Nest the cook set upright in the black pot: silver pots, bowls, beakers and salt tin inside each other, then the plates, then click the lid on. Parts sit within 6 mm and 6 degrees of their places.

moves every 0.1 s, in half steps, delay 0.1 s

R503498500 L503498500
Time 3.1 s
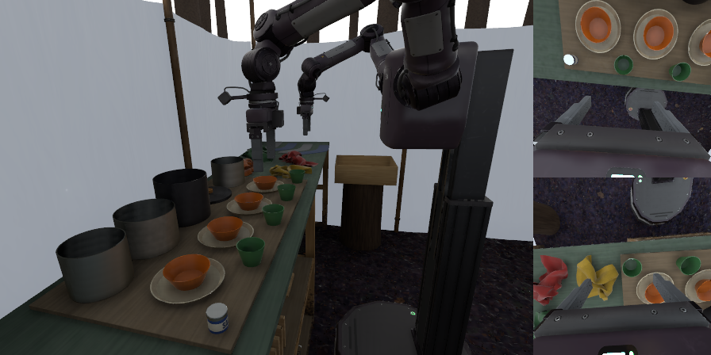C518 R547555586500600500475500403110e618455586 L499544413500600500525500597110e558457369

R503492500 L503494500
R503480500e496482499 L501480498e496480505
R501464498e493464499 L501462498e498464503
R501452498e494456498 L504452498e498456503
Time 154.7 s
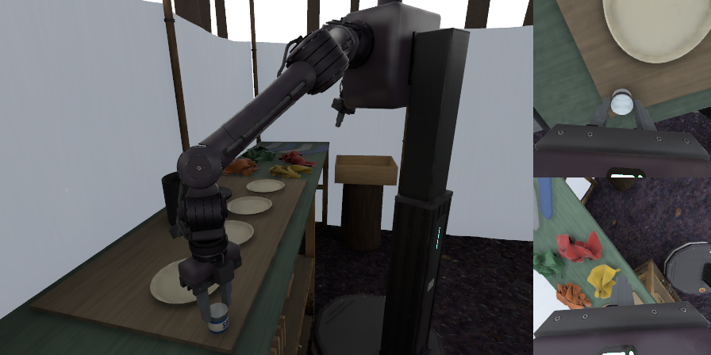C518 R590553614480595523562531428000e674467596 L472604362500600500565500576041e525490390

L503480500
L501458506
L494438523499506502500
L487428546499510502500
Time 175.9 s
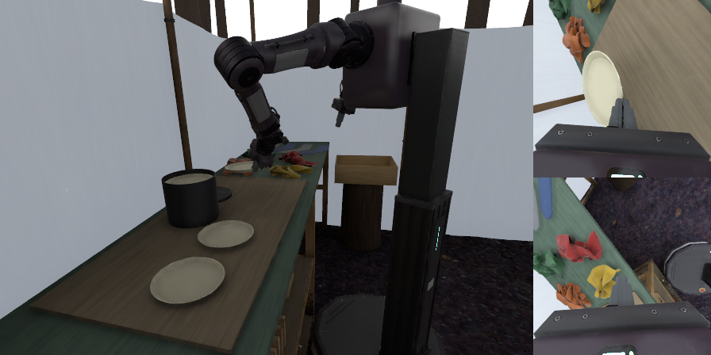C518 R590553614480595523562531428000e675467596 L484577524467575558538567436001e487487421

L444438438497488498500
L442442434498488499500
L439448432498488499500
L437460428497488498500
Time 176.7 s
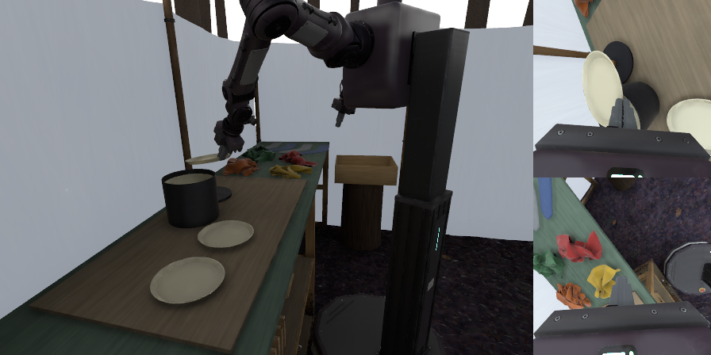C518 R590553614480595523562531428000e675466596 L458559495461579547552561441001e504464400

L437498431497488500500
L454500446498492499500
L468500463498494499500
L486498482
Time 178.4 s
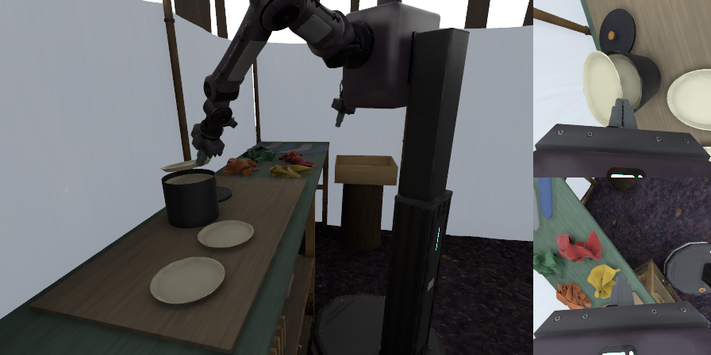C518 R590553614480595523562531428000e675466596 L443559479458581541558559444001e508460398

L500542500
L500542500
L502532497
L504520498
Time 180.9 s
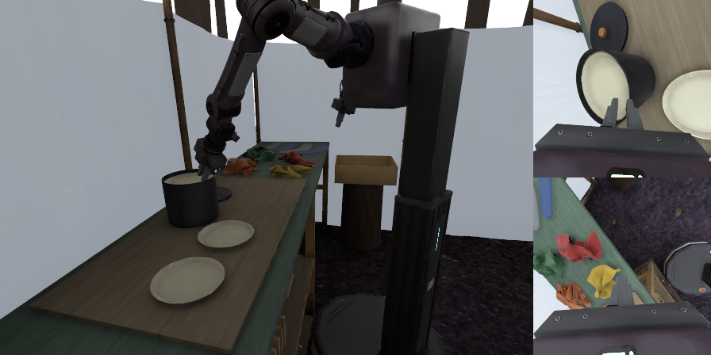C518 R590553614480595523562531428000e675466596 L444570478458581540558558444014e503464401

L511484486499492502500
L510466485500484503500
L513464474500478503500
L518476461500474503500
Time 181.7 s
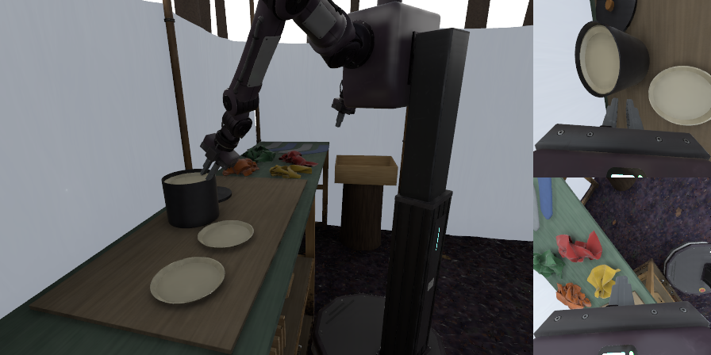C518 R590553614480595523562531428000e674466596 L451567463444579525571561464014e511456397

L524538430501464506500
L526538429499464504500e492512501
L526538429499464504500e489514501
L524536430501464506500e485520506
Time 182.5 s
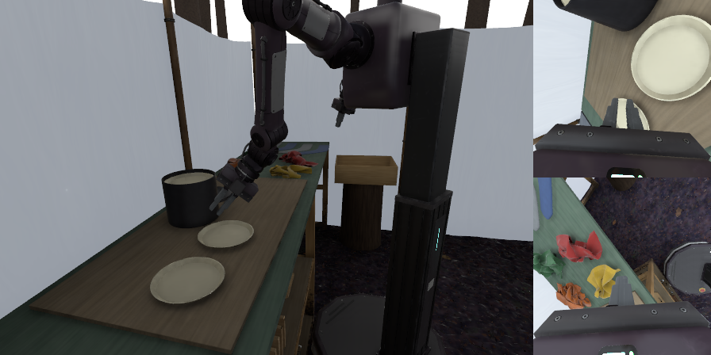C518 R590553614480595523562531428000e674467596 L461584432433574490574567507014e506461399

L528538428502464504500
L529538431501464506500
L528544435499466504500e469532524
L523554444500472503500e464538533
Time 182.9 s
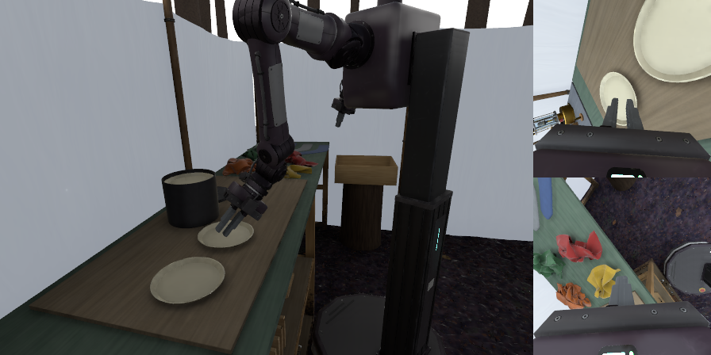C518 R590553614480595523562531428000e674466596 L467593416436572472566570528014e501468403

L517556462500480503500e468546531
L509548482
L505532494
hold
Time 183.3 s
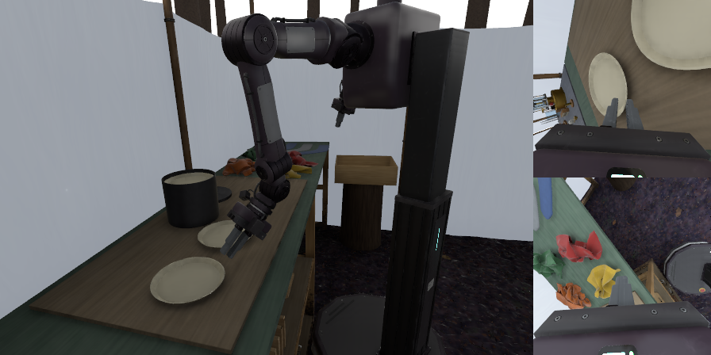C518 R589553614480595523562531428000e674466596 L470604409438570465561571535014e494477409

hold
hold
L500502497
L492510494
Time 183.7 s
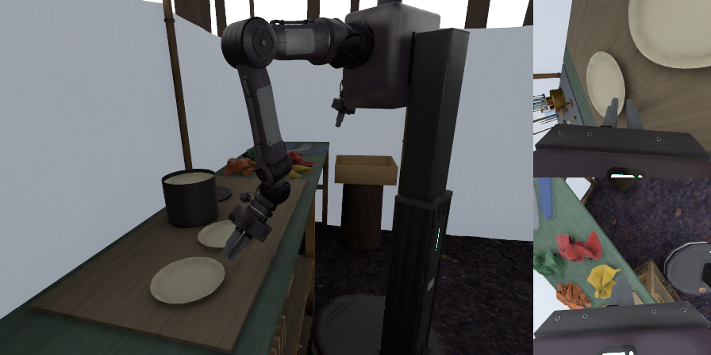C518 R590553614480595523562531428000e674466596 L470605409438571465561571535014e493479410

L486520489
L481522488
L483518486
L487510490
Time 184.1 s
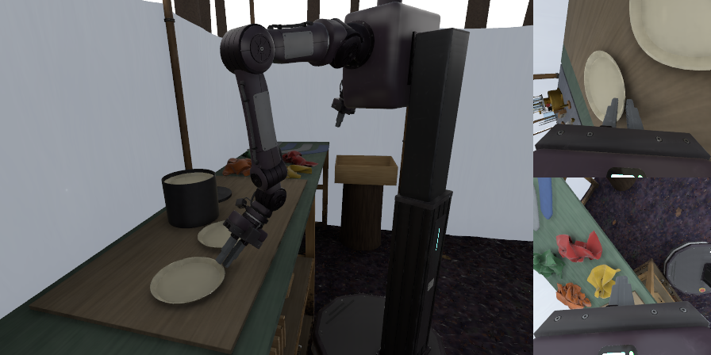C518 R590553614480595523562531428000e674466596 L467609407438571465561571535014e492481411

L491504493
L494500495
hold
hold
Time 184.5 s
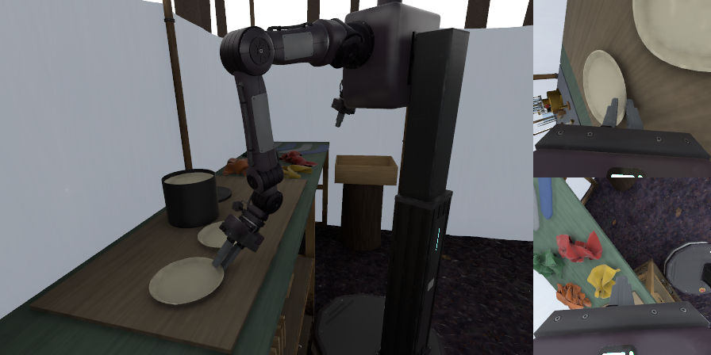C518 R590553614480595523562531428000e674466596 L465610406438571465561571535014e492482412

hold
L503500500500500500486
L503502500
L504504501
L504504501
L504506501
L503502500
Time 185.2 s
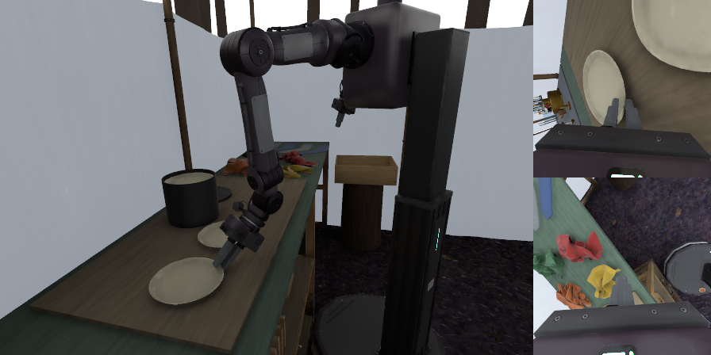C518 R590553614480595523562531428000e674466596 L465610406438570465561571535012e492483412

L503484500
L502462501
L497438510500504500500
L494422521500510500500
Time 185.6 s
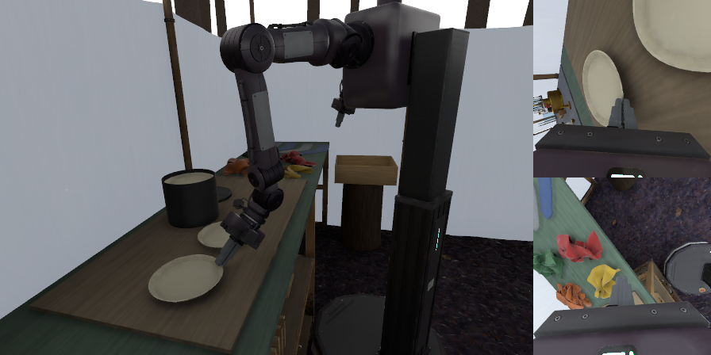C518 R589553614480595523562531428000e674466596 L465607407439571465561571535002e493480410

L488424534498520499500
L484436546500530497500
L479442552500534497500
L478442557498536499500
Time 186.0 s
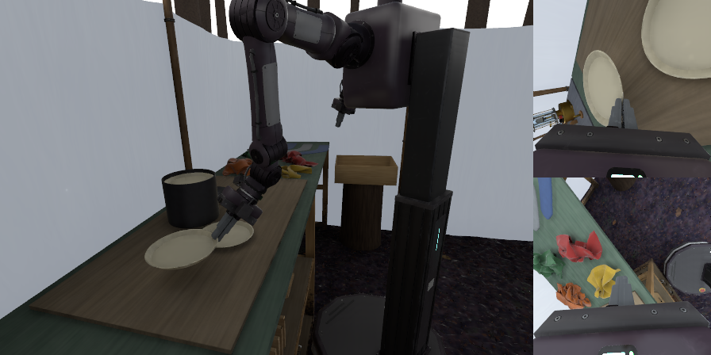C518 R590553614480595523562531428000e674466596 L463591414436572474568569525002e500465404

L480444558501534498500
L481444556501534498500
L482444555500534497500
L483444558500534497500
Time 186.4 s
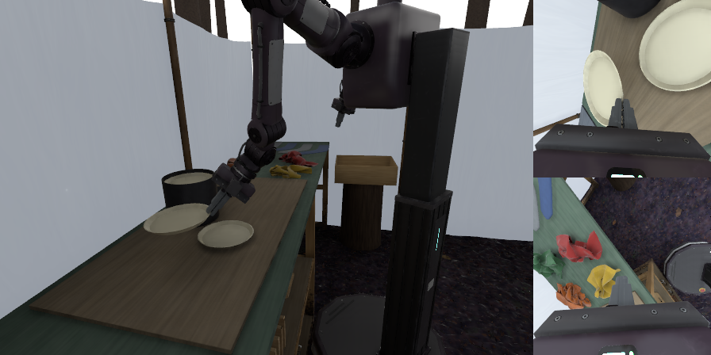C518 R590553614480595523562531428000e674466596 L458579428433574492574567506002e506454402

L483446558500534497500
L482448559500534497500
L481452564501534498500
L480458568501534498500
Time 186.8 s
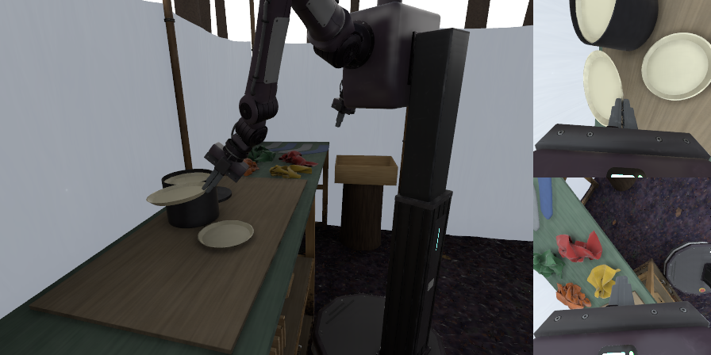C518 R590553614480595523562531428000e674466596 L454567441436576510575565485002e512445401

L478468570500534497500e505500497
L476476573500534497500
L478484577501534498500
L478490577501532498500
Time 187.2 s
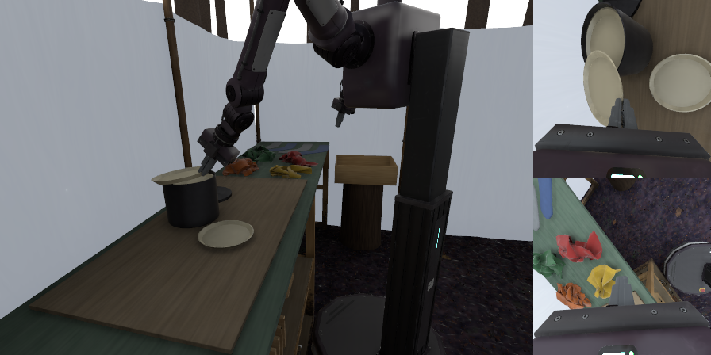C518 R590553614480595523562531428000e674466596 L449559457443578526570563465002e514444401

L478494574501532498500
L480498568501530498500
L486498550500522500500
L492498532500514500500
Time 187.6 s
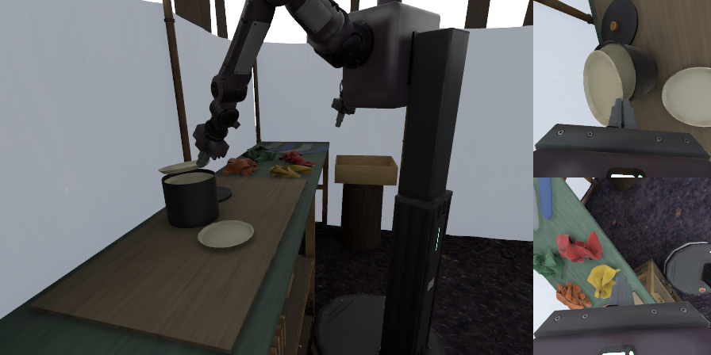C518 R590553614480595523562531428000e674466596 L444559474453579539561561449002e507450402

L498498516502508501500
hold
hold
L501516498
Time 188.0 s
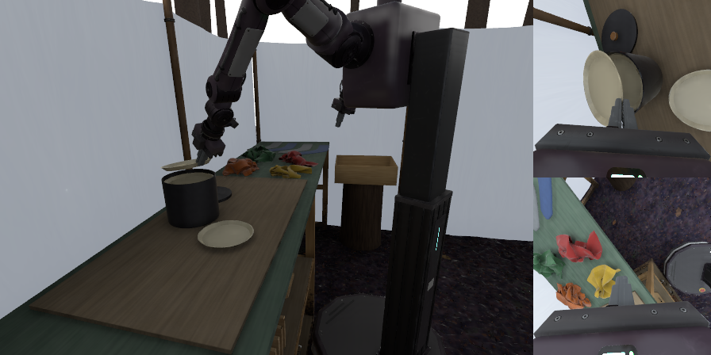C518 R590553614480595523562531428000e675466596 L443559479456579542557561445002e505452403

L500534500501500498500
L500542500
L500542497
L502532497
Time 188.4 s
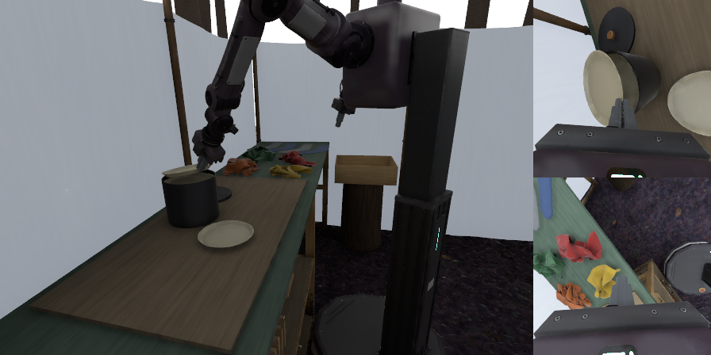C518 R589553614480595523562531428000e675466596 L443565479457579543557561445002e502456404

L502520497
L501512498
L501504498
hold
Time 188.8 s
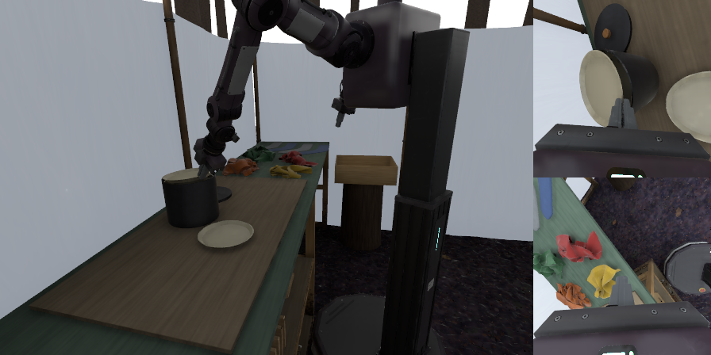C518 R590553614480595523562531428000e674466596 L443570479456579543557562446002e500459405

hold
L501500498498500499512
hold
hold
hold
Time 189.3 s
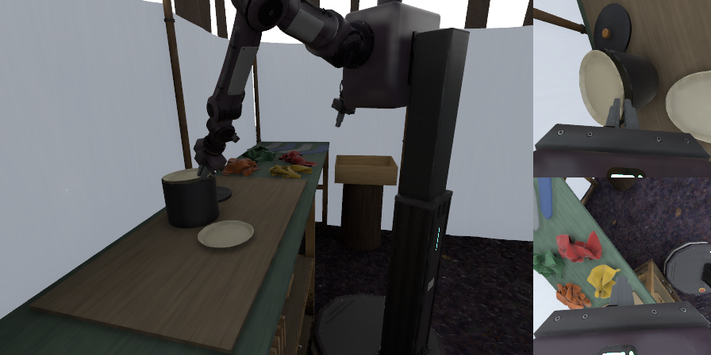C518 R590553614480595523562531428000e674466596 L443570479456579543557561445014e500459405

hold
hold
L502500497
L509500492
L513498487
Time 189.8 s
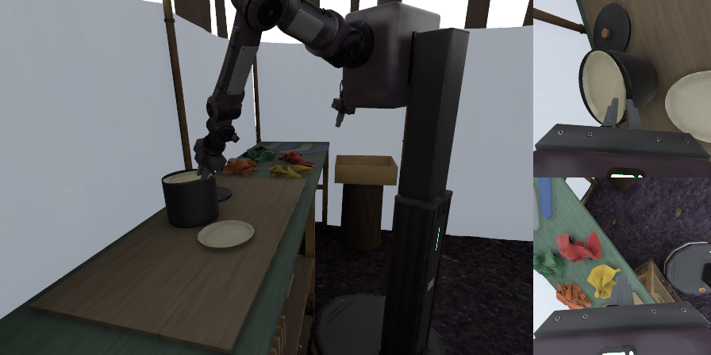C518 R590553614480595523562531428000e674466596 L443570478456579543557561445014e500459405

L511496486500498500500
L511486486500492500500
L510472487500484503500
L510462480500474503500
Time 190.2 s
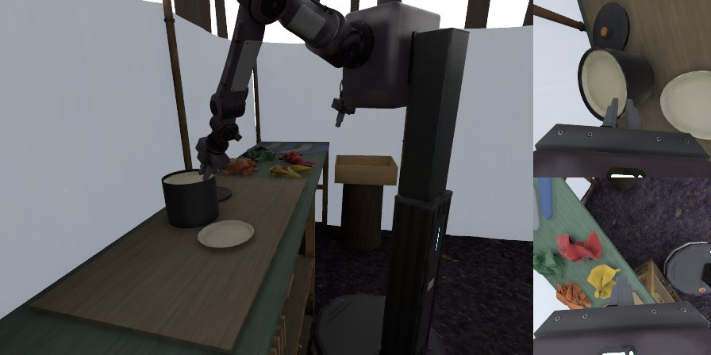C518 R590553614480595523562531428000e675466596 L445568476454579541559561448014e502456404

L517460465500468503500
L524470453501464506500
L528486445501462506500
L528498441500464503500
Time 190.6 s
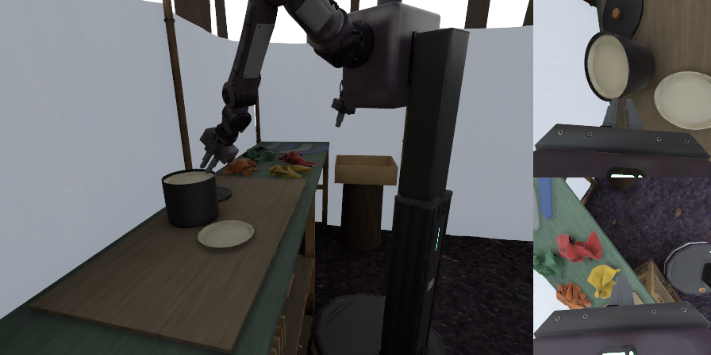C518 R590553614480595523562531428000e674466596 L450561468443577528569563464014e507449403

L530504439500464503500
L531506441499464504500e511496493
L533506439499464504500
L531504438502464504500
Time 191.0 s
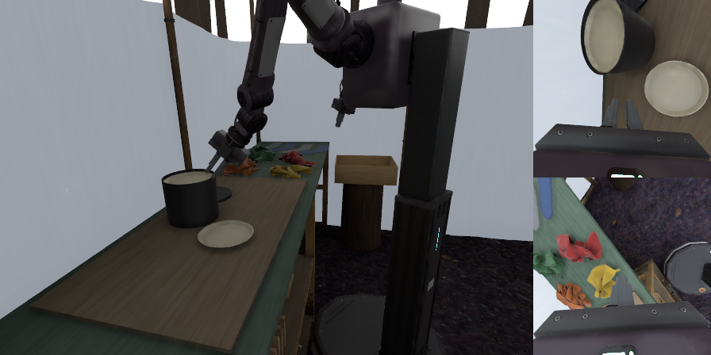C518 R590553614480595523562531428000e674466596 L456562454435576510574565485014e511446402

L531506438500464503500
L533506439499462504500
L533506439499462504500
L533504439500464503500
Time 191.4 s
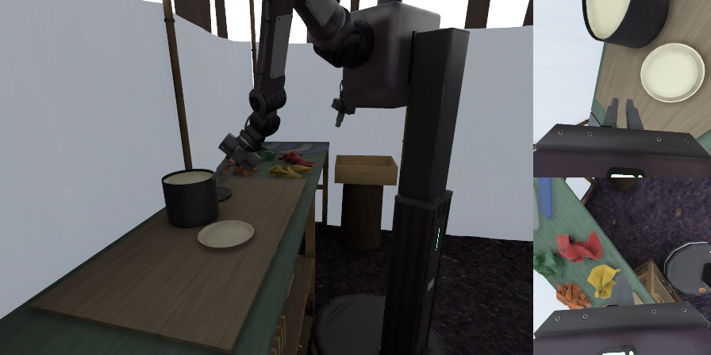C518 R590553614480595523562531428000e674466596 L462563443433574494574567504014e512445401

L535504439502464504500
L535506439499464504500
L534506440499466504500
L530504449500470503500
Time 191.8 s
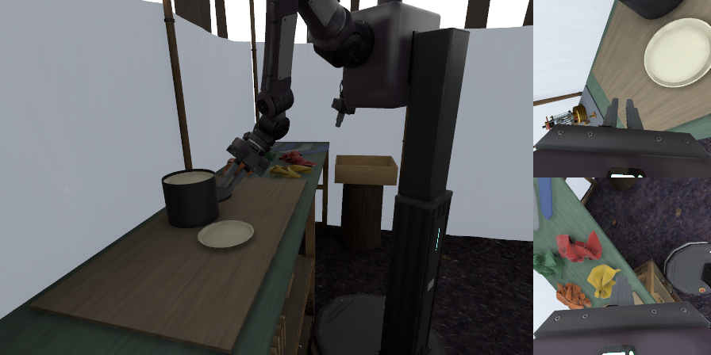C518 R590553614480595523562531428000e674466596 L471564428435572473566570526014e513445400

L522502462499478502500
L516502477500486500500
hold
hold
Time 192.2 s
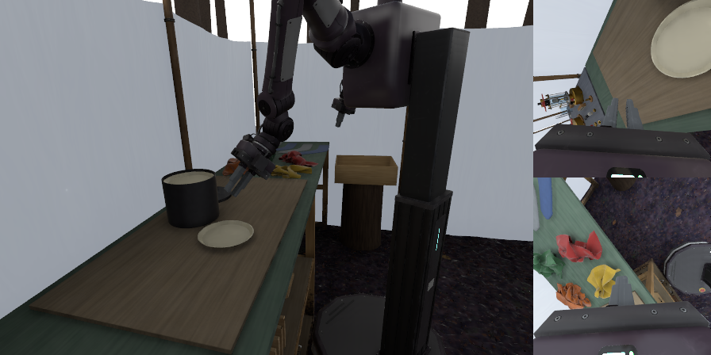C518 R590553614480595523562531428000e674466596 L475565421439571464561571536014e516447398

hold
hold
B500499500
B504493500
B512482499
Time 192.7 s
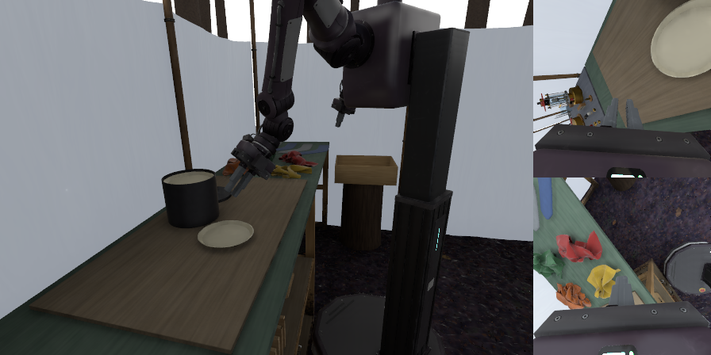C518 R590553614480595523562531428000e674466596 L475565421439571464561570536014e516447397

L503496502499500502500 B520470498
B527461498
B531455498
B531453498
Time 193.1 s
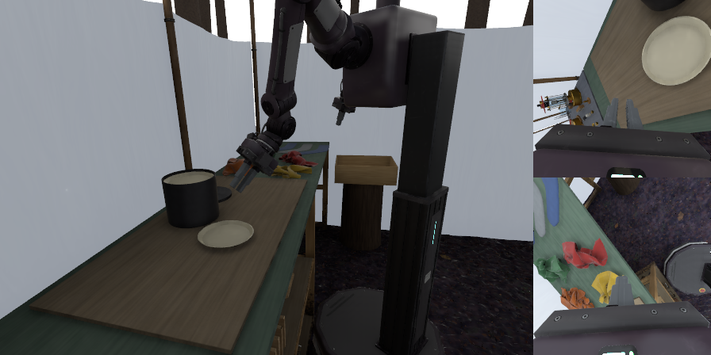C518 R594552627480595524562531428000e679466609 L478565434439571464561571536014e519447412

B529455498
B526461499
B520470499
B512482499
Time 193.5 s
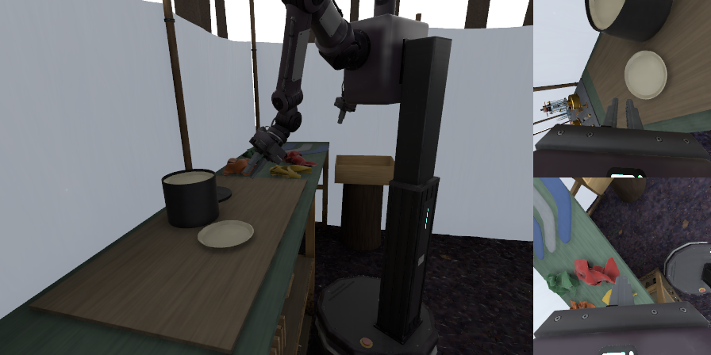C518 R602553652480595523561531427000e686466632 L485564460439570464561571535014e526447435

hold
hold
hold
hold
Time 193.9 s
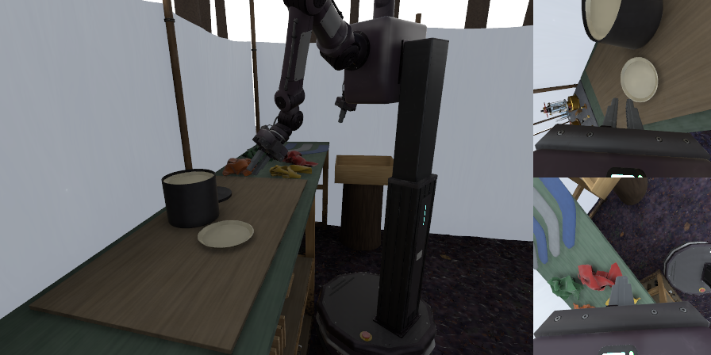C518 R603553657480595523561531427000e688466637 L486564465439571464561571535014e527447441

hold
hold
hold
hold
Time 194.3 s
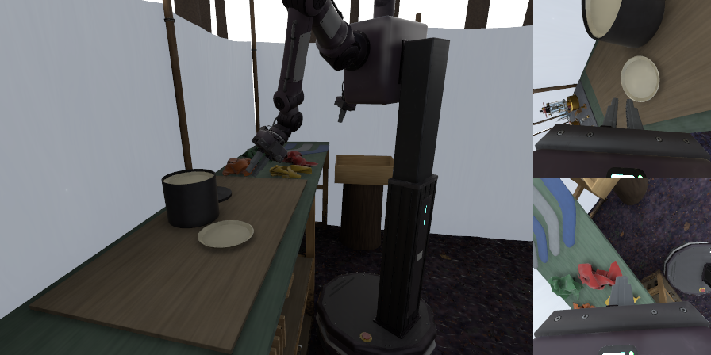C518 R603553656480595524561531427000e688466637 L486565464439571465561571535014e527447440

hold
hold
L502518497
L503538500
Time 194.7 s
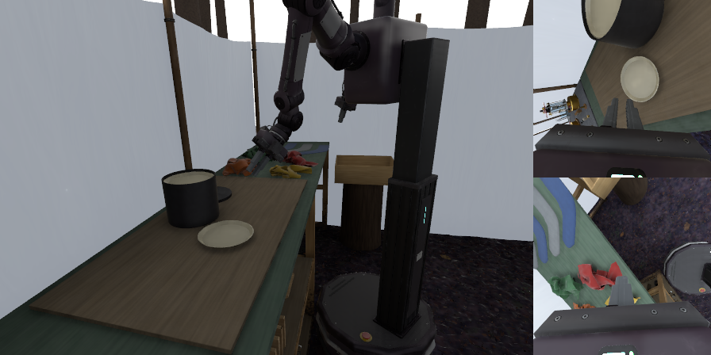C518 R603553656480595524561531427000e688466637 L486565464439571465561571535014e527447441

L502562501
L500582500
L504594498
L504594498
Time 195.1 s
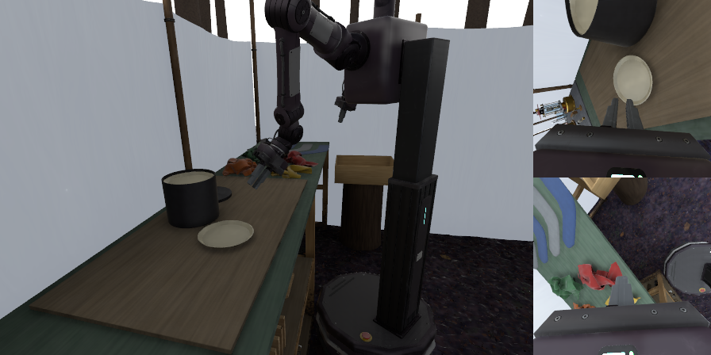C518 R603553656480595524561531427000e688466637 L486578464439571464561571535014e515458445

L504592498
L504584501
L504562501
L503540500
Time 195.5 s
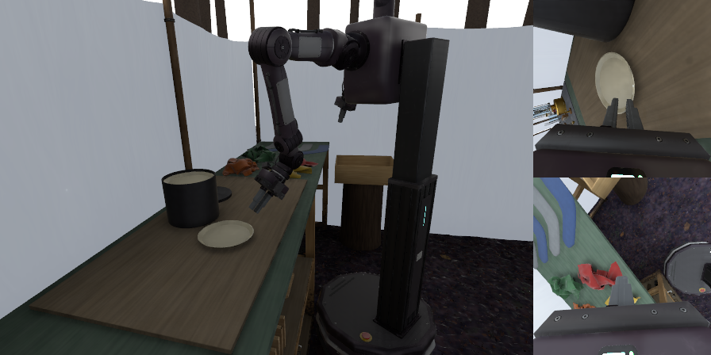C518 R603553656480595524561531427000e688466637 L486599464439570464561571535014e505477453

L503520500
hold
L502498497
hold
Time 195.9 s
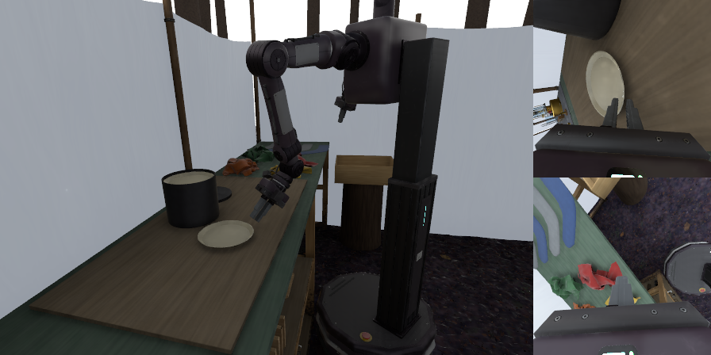C518 R603553656480595524561531427000e688466637 L486605465439571465561571535014e503482455

L500500497
L492508494
L485518490
L483520489
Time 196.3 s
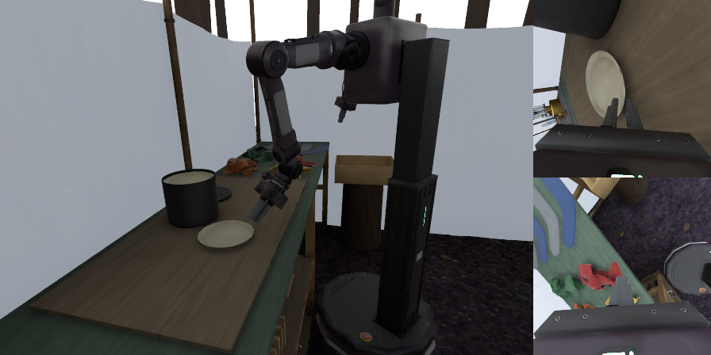C518 R603553656480595524561531427000e688466637 L485606464439571464561571535014e503483456

L483518489
L486510489
L491502493
L497498495
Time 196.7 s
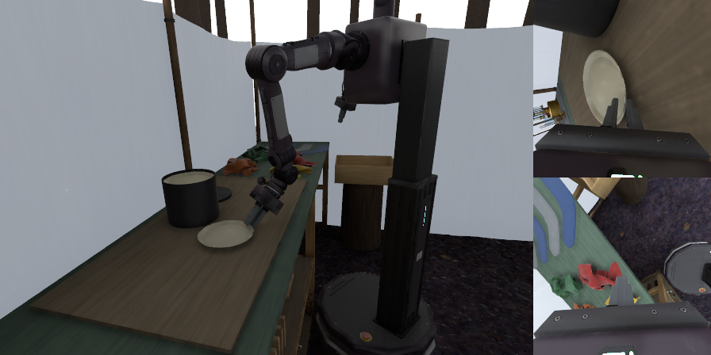C518 R603553656480595524561531427000e688466637 L481610462439571465561571535014e503485457

L500498497
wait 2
L503500500500500500486
L504502501
L504504501
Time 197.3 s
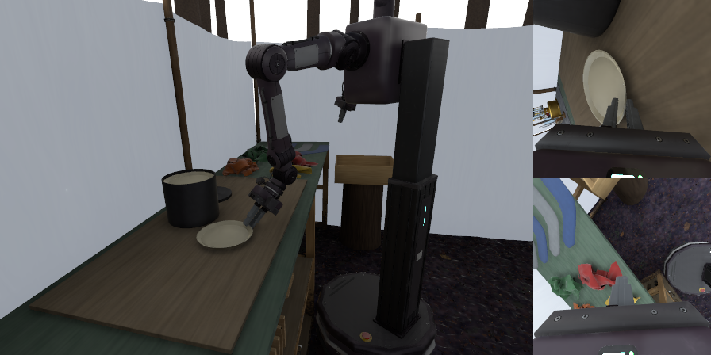C518 R603553656480595524561531427000e688466637 L480610461439571465561571535014e503485457

L504504501
L506506502
L503498500
L507480498
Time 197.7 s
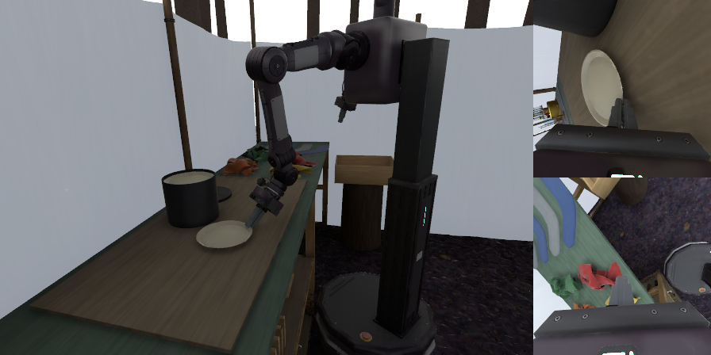C518 R603553656480595524561531427000e688466637 L481611462439570464561571535002e502486457

L507456495
L508426493500506500500
L508404493500514500500
L507396495501524498500
